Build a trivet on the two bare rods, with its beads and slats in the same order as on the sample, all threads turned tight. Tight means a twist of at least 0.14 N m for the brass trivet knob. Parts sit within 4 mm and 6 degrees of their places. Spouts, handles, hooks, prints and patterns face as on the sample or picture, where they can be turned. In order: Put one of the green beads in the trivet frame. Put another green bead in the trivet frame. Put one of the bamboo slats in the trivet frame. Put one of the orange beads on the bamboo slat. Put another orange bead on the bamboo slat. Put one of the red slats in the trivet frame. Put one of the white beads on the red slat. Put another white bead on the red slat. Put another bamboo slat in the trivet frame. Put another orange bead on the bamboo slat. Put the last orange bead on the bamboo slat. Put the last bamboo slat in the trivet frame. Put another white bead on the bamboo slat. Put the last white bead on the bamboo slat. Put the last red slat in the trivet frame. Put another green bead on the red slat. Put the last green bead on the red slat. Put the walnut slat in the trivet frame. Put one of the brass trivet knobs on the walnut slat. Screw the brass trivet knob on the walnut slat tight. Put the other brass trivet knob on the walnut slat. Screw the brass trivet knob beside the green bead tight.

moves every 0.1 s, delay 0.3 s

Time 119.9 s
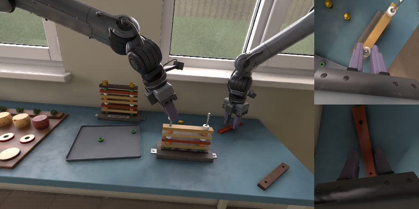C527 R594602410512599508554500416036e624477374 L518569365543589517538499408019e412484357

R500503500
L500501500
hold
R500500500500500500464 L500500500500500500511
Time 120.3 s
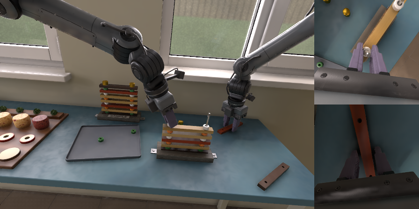C527 R594605410512599508554500416036e623479373 L517574365540590517538500408019e415487358

hold
hold
hold
hold
hold
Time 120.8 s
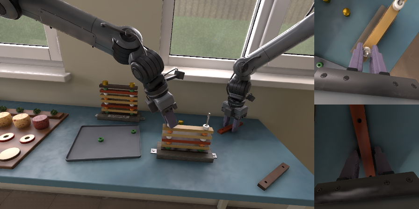C527 R594606410512599508554500416036e623479373 L517574365540590517538500408019e415488358

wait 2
R496488497500501500500 L500488500
R491475493500502500500 L500474500
R481467486499505500500 L500463501
R471465478499509500500 L498459501e497480513
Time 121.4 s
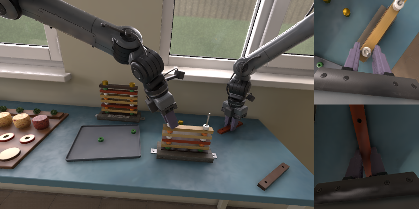C527 R594606410512599508554500416021e623479373 L517574365540590517538500408030e415487358

R465466473499511499500 L493469504
R464468472499511499500 L487486509
R463468472499510500500e485492509 L480508514
R463469471499510500500 L473526519
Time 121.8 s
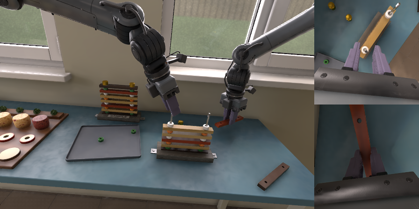C527 R586592404512599507547500412021e626473374 L517560365541590517538500408030e413481361

R463469471498511500500 L470535521
R463469472498511500500e471486513 L470537521
R463469473499511499500e462471518 L470537521
R464469472499511499500e457465517 L470537521
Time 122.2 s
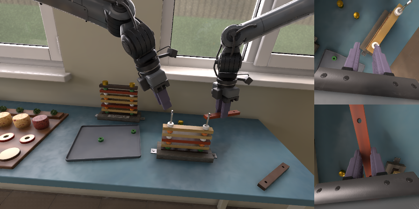C527 R572580394513599504535499406021e621470378 L511560370540590517539500408030e407477357

R464469471499511500500e454463513 L470538521
R464470471499510500500e455462509 L471538520
R463472471498510500500e455468504 L474537519
R464478472498510500500e459477500 L477535516
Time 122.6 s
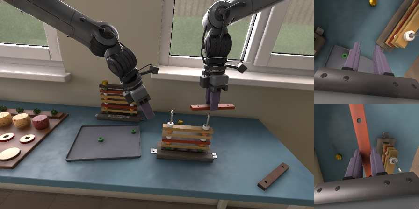C527 R555566382514599501519498402021e607460385 L498576380540590517538500408030e404478352

R471494476499508499500e465496497 L485528510
R479511483499506500500e475512497 L493519505
R488519491 L498510502
R497519497500501500500
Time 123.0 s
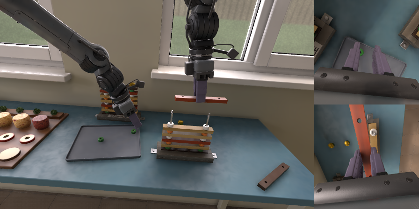C527 R536552369514599497501497400021e587446388 L485594390541590517538500408030e406482352

R499510500 L500498501
R500504501
hold
hold
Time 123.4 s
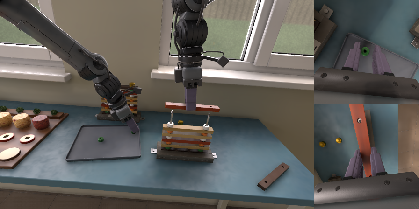C527 R530559364514599495496496400021e580452387 L483600391541590517538500408030e407485352

R500500500
hold
R500501500
R500503500
R500504500
R500505500
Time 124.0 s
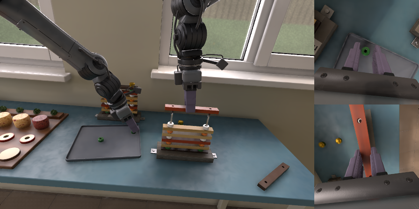C527 R530560364514599495496496400021e580453387 L483600391540590517538500408030e407485352

hold
hold
R500500500
hold
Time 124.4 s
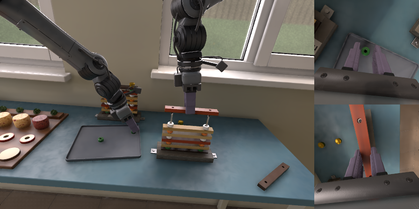C527 R530561364514599495496496400021e579454386 L483600391540590517538500408030e407485352

hold
R499502500500500498500
R499504501500500495500
R499505500
R500506500
R500508500
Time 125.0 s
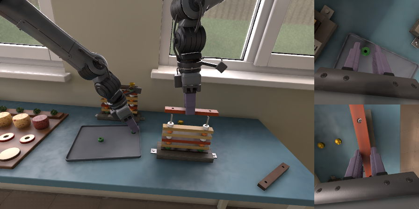C527 R530562364515599495496496400021e579454386 L483600391540590517538500408030e407485352

R500509501
R500511500502500501500
R500513499503500503500 L500501500
R500513499503500503500 L500505500
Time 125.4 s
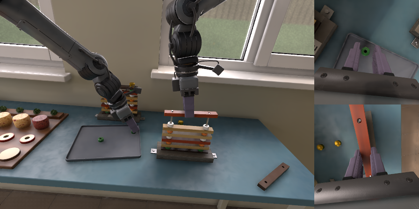C527 R530564364518598495496496400021e576456385 L483600391540590517538500408030e407485352

R501511500502500503500 L499509500
R501508500 L500509500
R500505500 L500506500
L500503500
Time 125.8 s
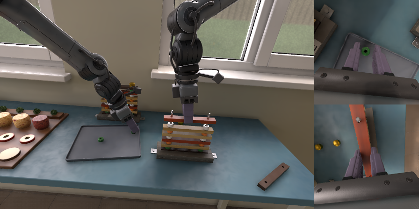C527 R530570364515599499496499400021e576460385 L483601391540590517538500408030e408485352

hold
hold
R500500500500500500515 L500500500500500500470
hold
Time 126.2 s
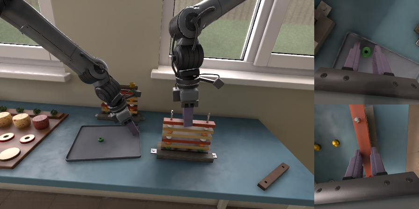C527 R530573364514599499496500400021e577461385 L483603392540590517538500408030e409487352

hold
hold
hold
hold
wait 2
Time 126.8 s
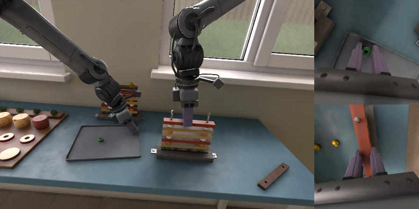C527 R530573364514599499496500400021e577461385 L483603391540590517538500408019e409487352

hold
hold
R501488500 L503488499
R501475500e502481503 L508475497
R502468500 L518467493
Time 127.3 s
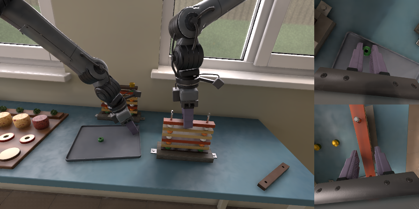C527 R530573364514599499496500400036e577461385 L483603392540590517538500408019e409487352

R507468498500499500500 L529464489500500499500
R524476493500496501500 L536464486500500498500
R539485490499493501500 L538464486
R547494488499491502500 L539465486500500499500
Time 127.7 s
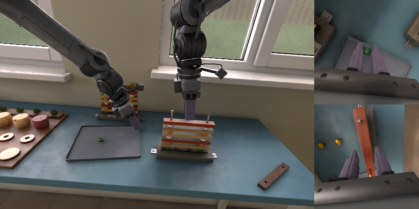C527 R530563364514599500496500400036e578455386 L487594390540590517539500408019e407483352

R549502487499490502500e542494501 L539465486500500499500e509498515
R548510487499490502500 L538465485
R546516488499490502500 L538466486500500499500
R544523488499490502500e554526488 L540468486500500498500
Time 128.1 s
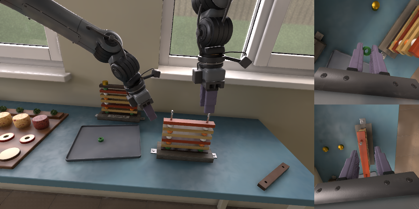C527 R545556360512599500505500400036e593449388 L503578383542589517539499408019e407481354

R541529489499490502500e565541478 L541470484
R539533489499490502500e569545467 L544475483499500499500
R538534490500489502500e567540458 L546482483499500499500
R537535490500489502500e563534451 L545492483500500499500
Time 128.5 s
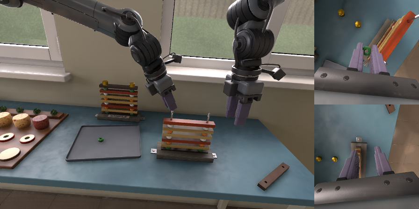C527 R565563354508600501521499402036e613453384 L519563376544588517539499408019e415482362

R537535490500490502500e557525447 L542500484
R537535490500490503500e548516446 L530507488
R536535491500489503500e538507454 L516511493
R531535492500490503500e527506462 L505508497
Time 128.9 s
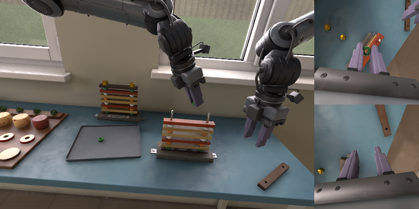C527 R582578348505600500536499407036e641471366 L539555368545588517539498408019e432486372

R526533494500491502500e517508470
R518526496500494501500 L500500500
R509518498 L500500500
R502510500500499501500
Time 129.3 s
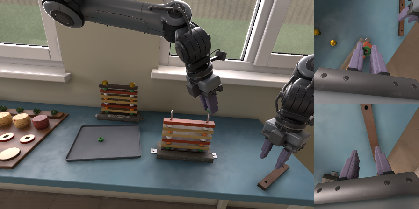C527 R597593343501600500549500413036e658476345 L547558364545588517539498408019e442491374

hold
hold
hold
L499502500
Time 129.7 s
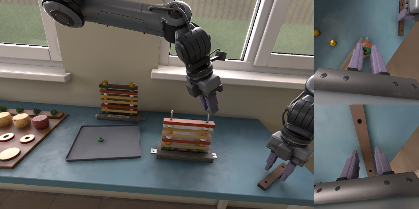C527 R603602342501600500554500416036e659479340 L547558364545588517539498408019e442491373

L499504500
L499504499500500499500
L500503500
L499503500
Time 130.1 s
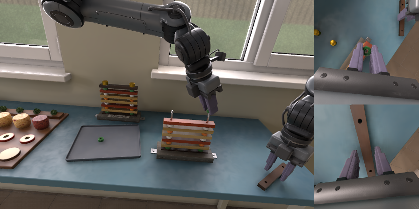C527 R602602342500600500554500416036e659479340 L547559364545588517539498408019e441491373

L499503500
hold
hold
hold
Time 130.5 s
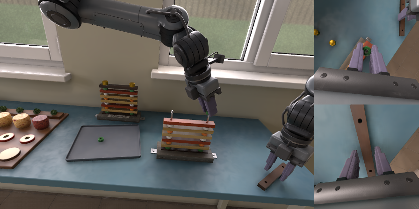C527 R602602342500600500554500416036e659479340 L547560364546587517539497408019e440492372

L499505500
L499510500500500501500
L500514500500500503500
L500516500500500504500
L500513500500500504500
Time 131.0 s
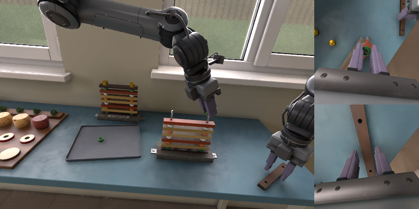C527 R602602342500600500554500416036e659479340 L547561364546587517539498408019e440492372

L500508500500500503511
L500504500500500502500
hold
hold
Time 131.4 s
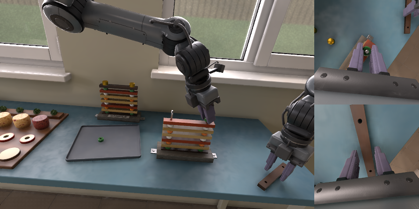C527 R602602342500600500554500416036e659479341 L547567364542589517539499408019e443494372

hold
hold
L500488500
L499476500
L493471501
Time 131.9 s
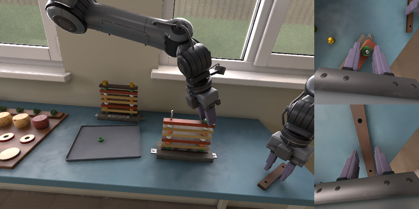C527 R602602342500600500554500416036e659479340 L547569364540590517539500408030e444495372

L484474502
L468482503
L454490504
L448497504
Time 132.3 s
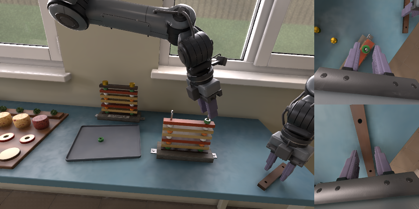C527 R603602342500600500554500416036e659479340 L546560364541590517539500408030e444492374

L448501504
L449506504
L450510504
L451516504
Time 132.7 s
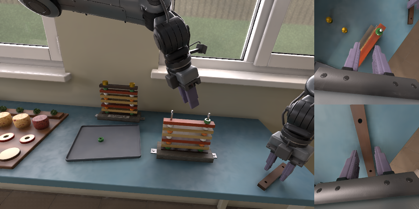C527 R602602342500600500554500416036e659479340 L528555366540590517539500408030e425484369

L453521505
L455525505
L457528504
L458530504e487489479
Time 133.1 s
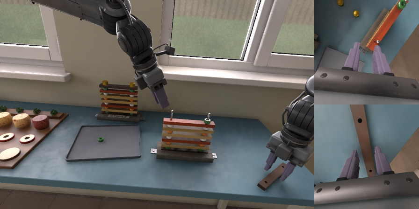C527 R602602342500600500554500416036e659479340 L506559369540590517539500408030e404477353

L457531504
L457530504
L458530503
L458530504
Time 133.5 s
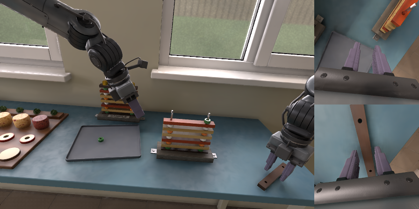C527 R602602342500600500554500416036e659479340 L489569371540590517539500408030e394472340

L459531504
L462531503
L468530503
L479525502
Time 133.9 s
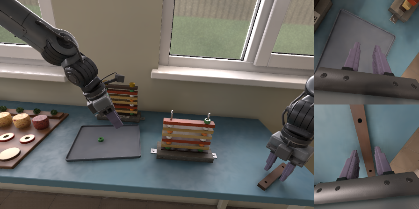C527 R602602342500600500554500416036e659479341 L468585374541590517539500408030e392470335

L489518501
L496509500
L499503500
hold
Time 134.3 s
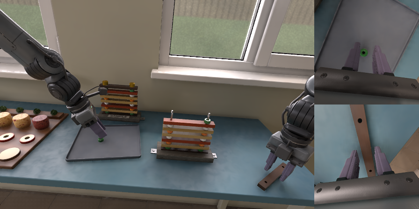C527 R602602342500600500554500416036e659479341 L455596376541590517539500408030e393473334

hold
L501504500
L501508500
L500509500
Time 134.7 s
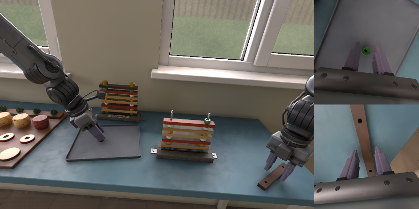C527 R602602342500600500554500416036e659479341 L453600376541590517539500408030e394475335

L500507500
hold
hold
L499500500500500500470
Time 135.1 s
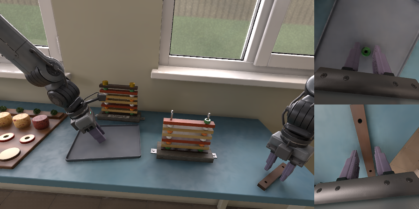C527 R602602342500600500554500416036e659479341 L453602376541590517539500408030e395477335

hold
L500500500
hold
hold
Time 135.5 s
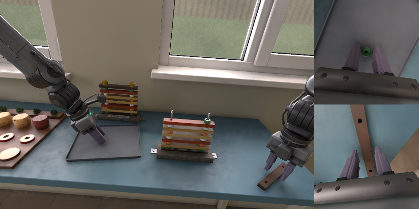C527 R602602342500600500554500416036e659479341 L453603376541590517539500408030e395477336

hold
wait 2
L504488500
L511476499
L523469497
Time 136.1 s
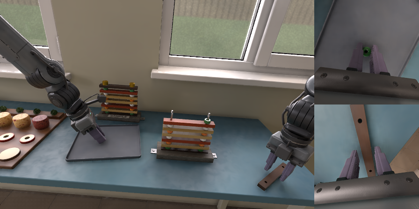C527 R602602342500600500554500416036e659479341 L453603376541590517539500408019e395477336

L536467496500500499500
L544467495500500498500
L545469494e501497508
L545470494500500498500
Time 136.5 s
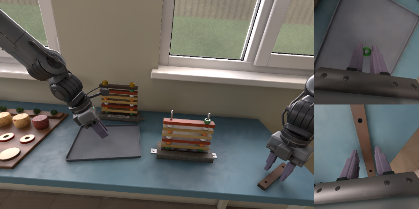C527 R602602342500600500554500416036e659479341 L458595375540590517539500408019e393473334

L545471494
L546471494
L547471495500500498500
L546471494
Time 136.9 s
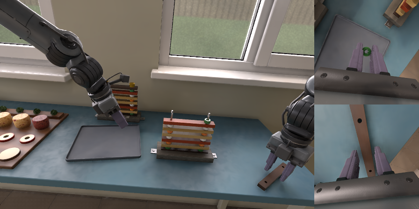C527 R602602342500600500554500416036e659479340 L478581372542589517539499408019e393472337

L545471494
L544473495500501499500
L541477495500501498500e524510530
L531487496
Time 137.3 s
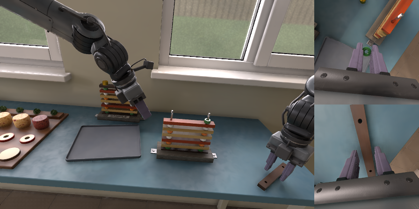C527 R602602342500600500554500416036e659479340 L498568368544588517539498408019e398476344

L520497497
L510502498
L503504499
L500505500
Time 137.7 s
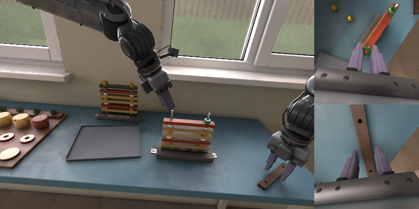C527 R603602342500600500554500416036e659479340 L515558366546587517538498408019e407480355

L499504500
L499503500
L499503501
hold
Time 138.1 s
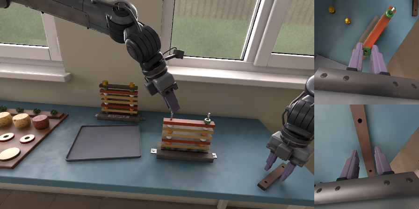C527 R602602342500600500554500416036e659479340 L517560365546587517538498408019e410482356

hold
hold
L500504499
L500509499
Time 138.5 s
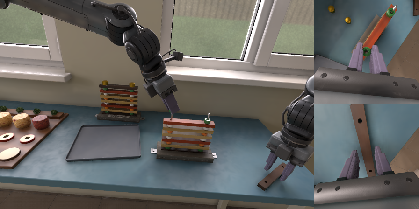C527 R602602342500600500554500416036e659479340 L517561365546587517538498408019e409483356

R500505499 L500514500500500502500
R499509499 L500516500500500504500
R500509500 L500513500500500505500
R500506500 L501508500500499504500
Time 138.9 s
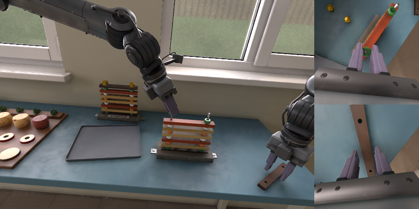C527 R602602342500600500554500416036e659479340 L517563365546587517538498408019e410484355

R500503500
L500501500
hold
R500500500500500500464 L500500500500500500511
